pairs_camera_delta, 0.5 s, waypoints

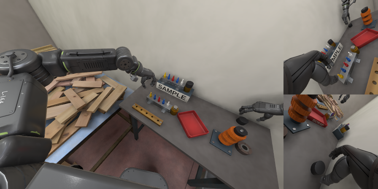R 576 114 503, 11 57 82, -79 -45 42, 60, tips 12 3 105, 20 76 106, 6 76 105, -8 34 56, -18 33 51. L 36 -50 514, 7 66 75, -91 36 -22, 27, tips 13 -19 104, 20 -59 105, 6 -59 105, -8 -34 56, -18 -33 50. Base. Camera 515, 0 -68 -73

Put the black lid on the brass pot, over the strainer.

R: position x=-1 y=+29 z=+31 grip=-1 thumb thumb_x=+0 thumb_y=+0 thumb_z=+0 index index_x=+0 index_y=+0 index_z=+0 middle middle_x=+0 middle_y=+0 middle_z=+0 ring ring_x=+0 ring_y=+0 ring_z=+0 little little_x=+0 little_y=+0 little_z=+0 | L: position x=+0 y=+0 z=+0 grip=+1 thumb thumb_x=+0 thumb_y=+0 thumb_z=+0 index index_x=+0 index_y=+0 index_z=+0 middle middle_x=+0 middle_y=+0 middle_z=+0 little little_x=+1 little_y=+0 little_z=-1 | base forward=+0 left=+0 turn_left=+0.0
